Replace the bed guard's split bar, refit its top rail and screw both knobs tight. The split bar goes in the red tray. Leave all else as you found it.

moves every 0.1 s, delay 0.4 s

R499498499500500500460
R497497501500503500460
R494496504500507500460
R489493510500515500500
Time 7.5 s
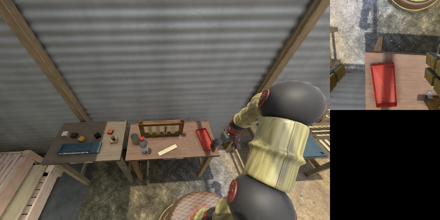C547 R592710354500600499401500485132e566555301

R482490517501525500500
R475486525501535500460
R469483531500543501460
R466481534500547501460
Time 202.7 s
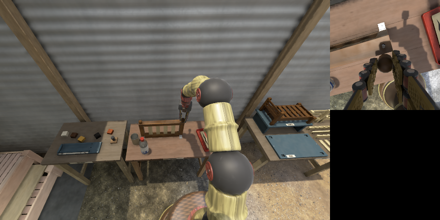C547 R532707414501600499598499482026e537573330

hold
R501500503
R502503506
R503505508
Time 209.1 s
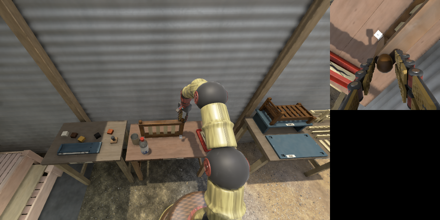C547 R533714419500600500419500558036e537580336

R500498499501442500500
R500498498500443500500
R501499499500443499500
R501498499500442499500
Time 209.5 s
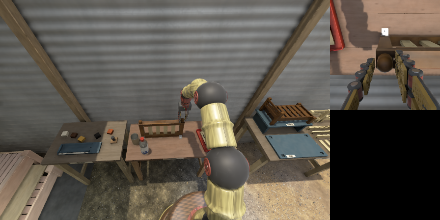C547 R533714419500600500402500479036e537580336

R500499499500442500500
R500498499500442500500
R501498499500442500500
R501498499501442500500
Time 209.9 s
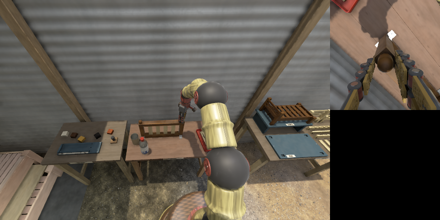C547 R533714420500600500450500414036e537580336

R500499499501443500500
R500499498500443499500
R500498499500444499500
R500498499500451500500
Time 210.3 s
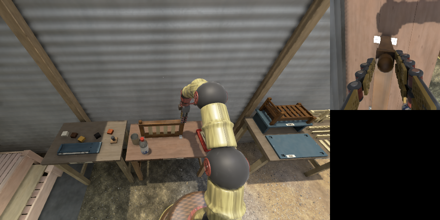C547 R533714420500600499531500405036e537580336

R501498499500461500480
R501498499501476500500
hold
R500498498500498500500
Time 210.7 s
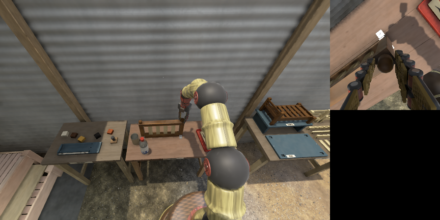C547 R533714420500600500590500457036e537581336

hold
hold
hold
hold
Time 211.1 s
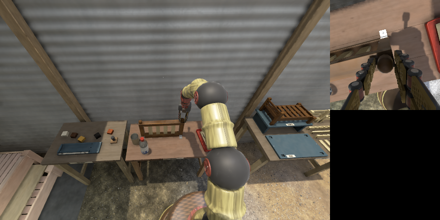C547 R533714420500600500599500484031e537580335

R500499499500512500500
R500499499500525501500
R500499499500540501500
R500499499500551501500
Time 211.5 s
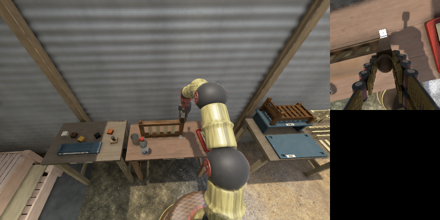C547 R533714419500600500599500485027e537580335

R500499499500557501500
R500499499500558501500
R500499499500558501500
R500499499500557501500
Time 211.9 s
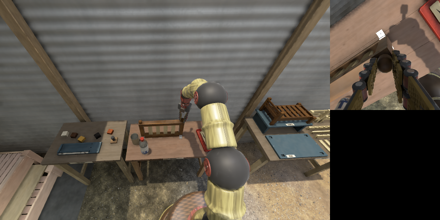C547 R533714419500600500584500445026e537580336

R500499499500557501500
R500499499501558501500
R500499500501558501500
R500499500501558501500
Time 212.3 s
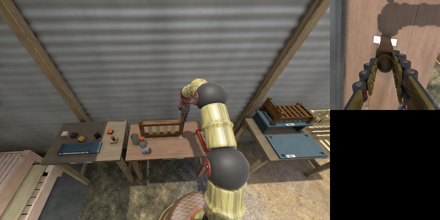C547 R533714419501600500526499403026e537581336

R500499500501558501500
R500499500501558501500
R500499500501557501500
R500499500501557501500
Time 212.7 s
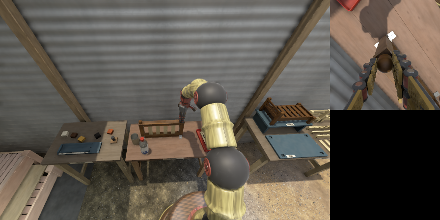C547 R533714420501600499438500422026e537581336

R500499500501558501500
R500499500501558501500
R500499500501558501500
R500499500501558501500
